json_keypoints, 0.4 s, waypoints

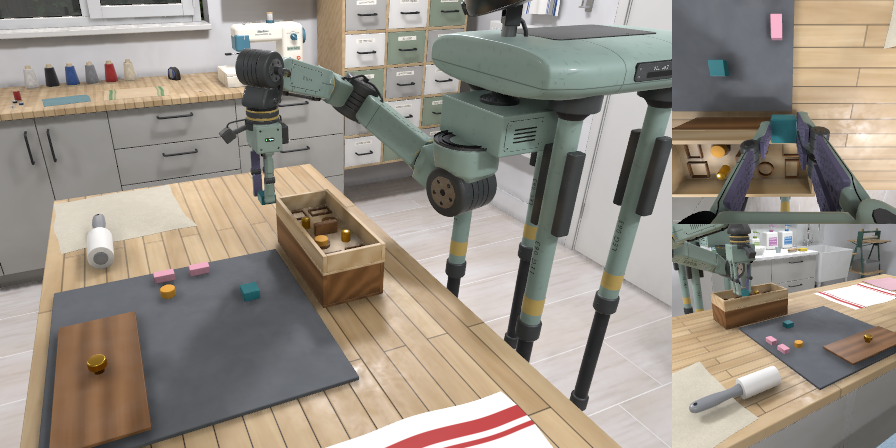R 614 -134 161, 1 0 -100, 0 -100 0, 31. Base. Camera 871 841 585, -35 -82 -45, -92 39 0
{"arm": {"points": [612.5, -133.4, 280.7, 614.1, -108.1, 160.7, 613.8, -159.1, 160.8]}, "base": [0.0, 0.0, 0.000]}

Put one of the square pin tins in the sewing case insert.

{"arm": {"points": [548.7, -148.7, 265.8, 548.7, -127.6, 145.7, 548.8, -171.5, 146.0]}, "base": [-0.2, 0.1, 0.000]}
